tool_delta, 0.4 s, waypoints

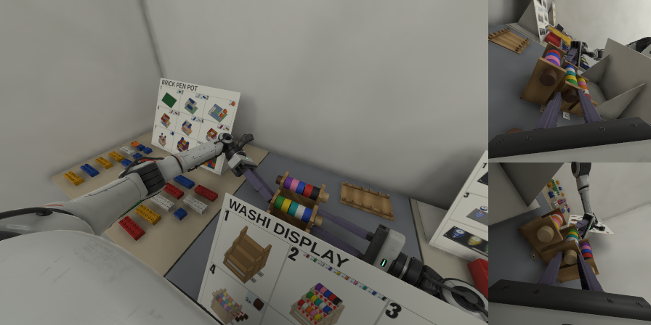R 221 432 259, -65 19 73, 27 -85 45, 39. L 84 427 347, 61 35 -71, -39 -65 -66, 42. Base. Camera 514, 0 63 77, 100 0 0

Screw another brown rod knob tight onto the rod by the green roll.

R500500501502500507480 L500500501503500505478 B500500500
